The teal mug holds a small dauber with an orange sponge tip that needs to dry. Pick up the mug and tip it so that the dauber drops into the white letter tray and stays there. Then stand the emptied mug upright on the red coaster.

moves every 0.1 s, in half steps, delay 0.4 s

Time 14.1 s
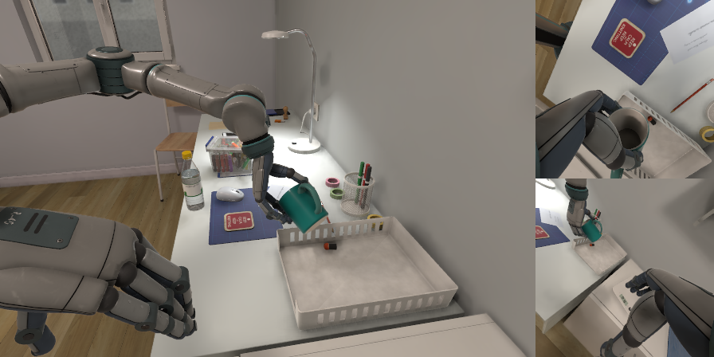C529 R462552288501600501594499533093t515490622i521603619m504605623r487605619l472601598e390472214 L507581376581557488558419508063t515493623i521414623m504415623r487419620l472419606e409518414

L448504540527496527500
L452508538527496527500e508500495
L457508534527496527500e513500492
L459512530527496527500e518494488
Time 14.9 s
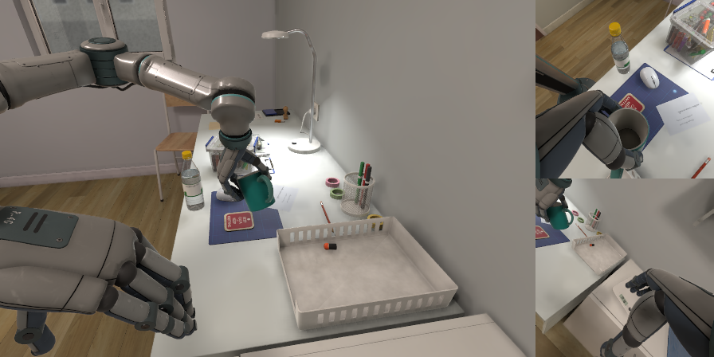C529 R462552288501600501594499533093t515490622i521603619m504605623r487605619l472601598e390472214 L483581395553582520585449484063t514493623i521414623m504415623r487419620l472419606e406514415

L488540507525498524500
L494544501521498519500
L498540499511498509500
L498534499
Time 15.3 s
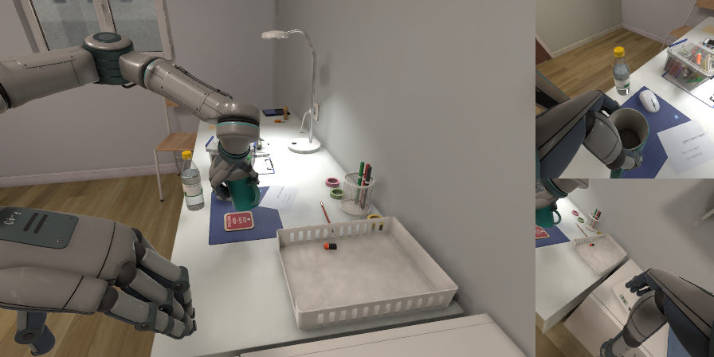C529 R462552288501600501594499533093t515490622i521603619m504605623r487605619l472601598e390472214 L475586401536585538593471478063t514493623i521414623m504415623r487419620l472419606e412512411

L498526499500500500500
L498516499
L501506498
hold
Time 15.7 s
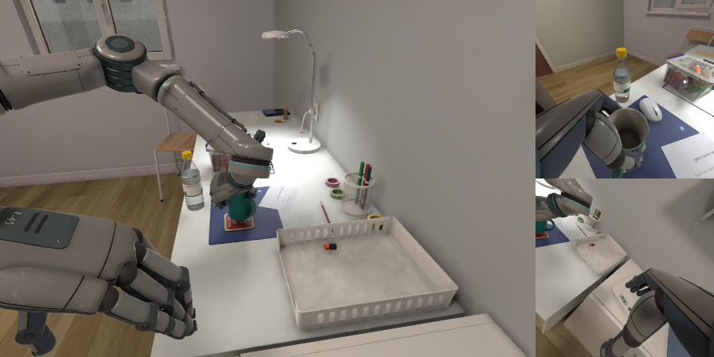C529 R462552288501600501594499533093t515490622i521603619m504605623r487605619l472601598e390472214 L473595403523583551596488476063t514493623i521414623m504415623r487419620l472419606e421514402

hold
hold
Lt500479497i500507500m500508499r500502500
Lt499500500i500501500m500501500r500501500
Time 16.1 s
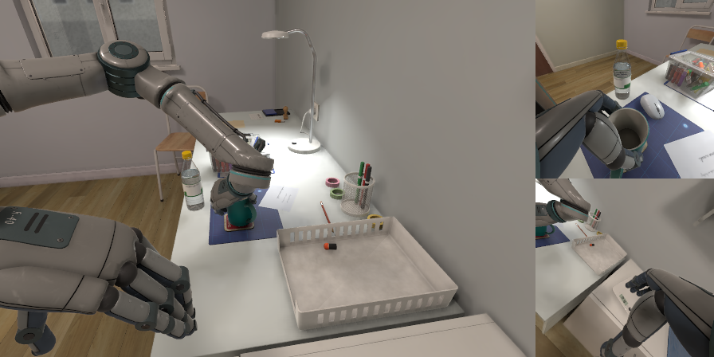C529 R462552288501600501594499533093t515490622i521603619m504605623r487605619l472601598e390472214 L473599403523582552596488476063t514493623i521414623m504415623r487419620l472419606e422516402

Lt500502500i500498500m500498500r500498500l500498500
Lt500504500i500496500m500496500r500495500l501496499
Lt501510499i500489498m500490500r501489500l501488496
Lt502516498i500484496m500484500r500479499l500482492
Lt501511499i500488497m500488500r500483499
Lt500504499i500496499l499493497
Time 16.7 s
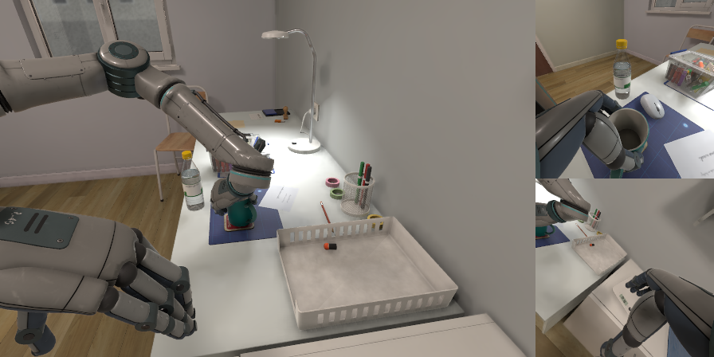C529 R462552288501600501594499533093t515490622i521603619m504605623r487605619l472601598e390472214 L473599403523583552596488476066t514495623i521413623m504414623r487419620l472419606e422516402

L498492496t500498500l500500501
L492476487
L488452475l499500500
L484428466l499499500
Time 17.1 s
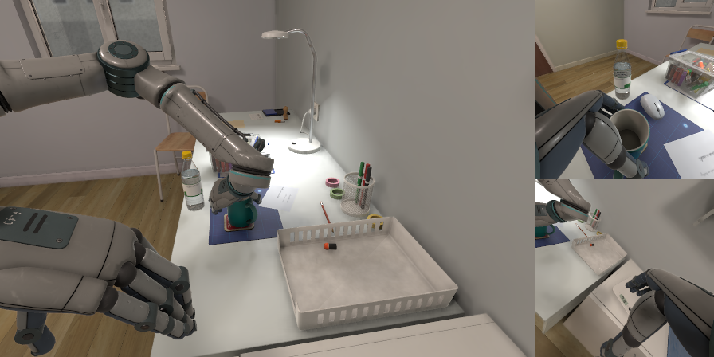C529 R462552288501600501594499533093t515490622i521603619m504605623r487605619l472601598e390472214 L473599403523583552596488476093t515509622i521398620m504399623r487400620l472401600e422516402

L482412462
L484406466
L487412472
L489428481502498501500
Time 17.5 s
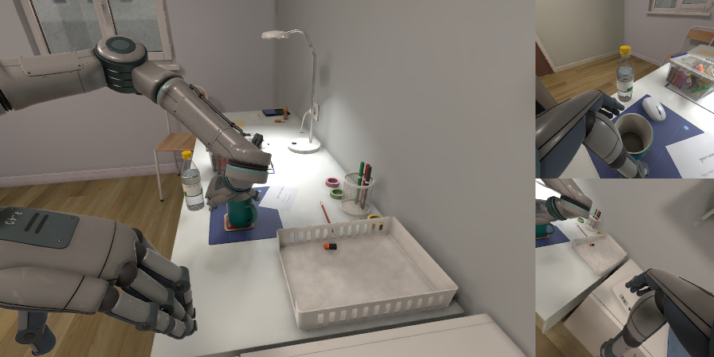C529 R462552288501600501594499533093t515490622i521603619m504605623r487605619l472601598e390472214 L471594400523583551596488476093t515507622i521399620m504398623r487397619l472401600e421513402

L493452488
L499478494
hold
hold
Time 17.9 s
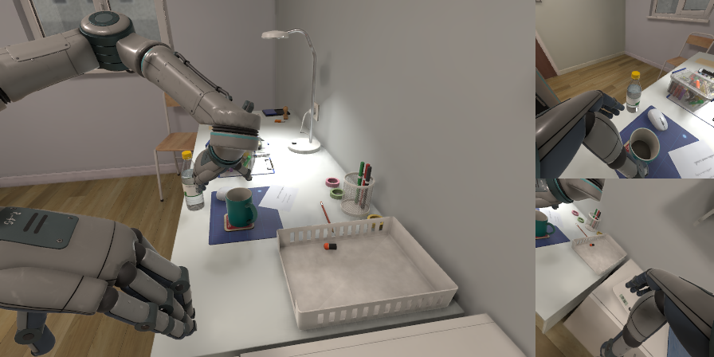C529 R462552288501600501594499533093t515490622i521603619m504605623r487605619l472601598e390472214 L468574392524583551596488476093t515507622i521399620m504398623r487397619l471400599e418502403

hold
hold
hold
hold
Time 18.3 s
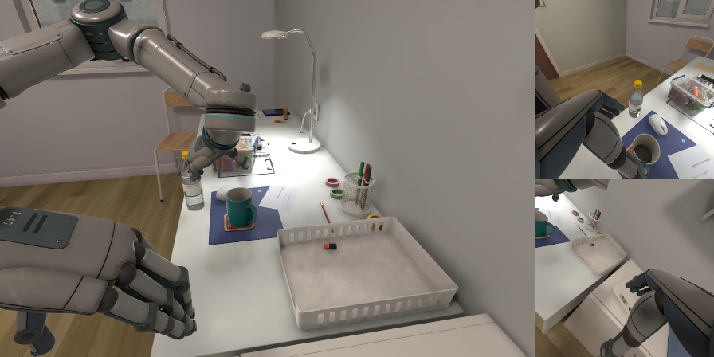C529 R462552288501600501594499533093t515490622i521603619m504605623r487605619l472601598e390472214 L467568391523583551596488476093t515507622i521399620m504398623r487397619l471400599e417498402

hold
hold
hold
hold
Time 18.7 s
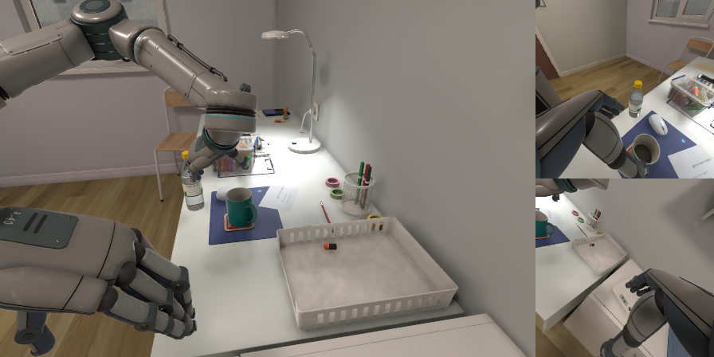C529 R462552288501600501594499533093t515490622i521603619m504605623r487605619l472601598e390472214 L467568391523583551596488476093t515507622i521399620m504398623r487397619l471400599e417498402

hold
hold
hold
hold
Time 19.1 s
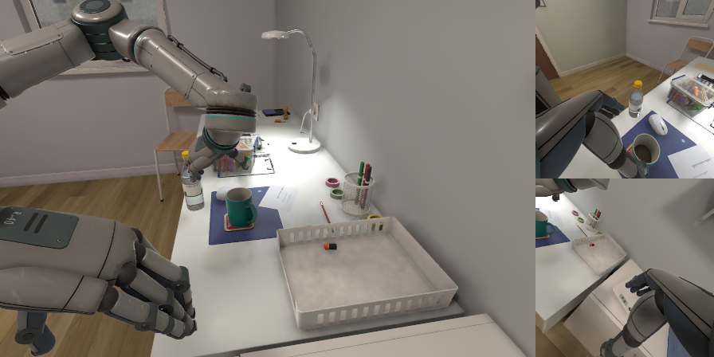C529 R462552288501600501594499533093t515490622i521603619m504605623r487605619l472601598e390472214 L467568391523583551596488476093t515507622i521399620m504398623r487397619l471400599e417498402

done
